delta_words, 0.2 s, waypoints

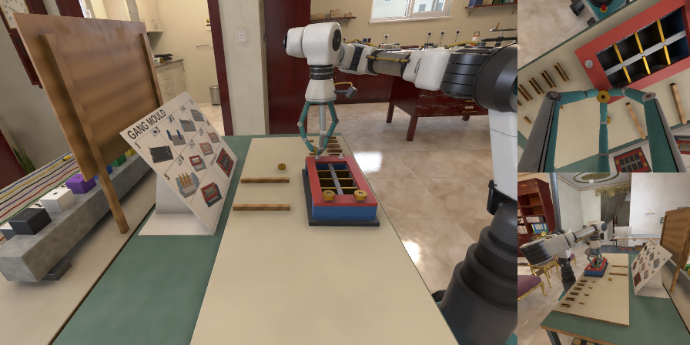R 159 314 712, 0 100 0, -88 0 -47, 20, tips 0 -18 198, 14 8 198, -14 7 199. Base. Camera 417, -3 47 88, 100 6 0

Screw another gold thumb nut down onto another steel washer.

R down 5 near 1 tipaway 0 close 15t500520493i478485489m523484489 B500500500
